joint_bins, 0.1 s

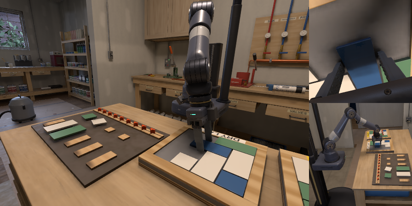R joints -25 49 76 14 52 -75, 524 266 39, -1 21 -98, -100 -2 0, 61. Torso joints 514. Base. Camera 968 419 290, -75 -61 -27, -63 77 2

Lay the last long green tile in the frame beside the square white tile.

128 127 128 128 129 128 161 128 128 128 128
